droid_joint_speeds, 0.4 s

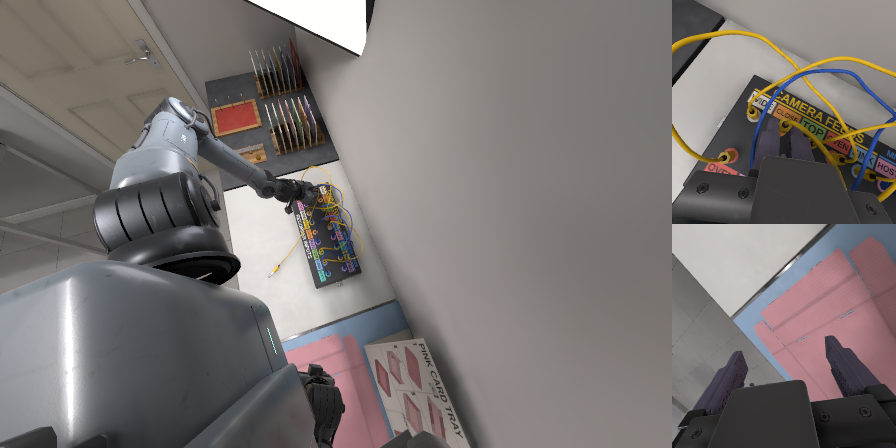R joints -48 14 -32 132 -20 -90 -1, 39 -54 228, -22 17 -96, 78 -57 -28, 94. L joints -8 73 -58 90 17 -18 86, 328 531 121, 61 12 -79, 20 -98 0, 15. Torso joints 706. Head 64 68. Camera 185 51 994, 16 34 -93, 90 -44 0

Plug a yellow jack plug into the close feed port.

[0.00, 0.00, 0.00, 0.00, 0.00, 0.00, 0.00, 0.00, 0.03, -0.12, 0.00, -0.14, -0.01, 0.05, -0.04, 1.00, 0.000, 0.00, 0.00]
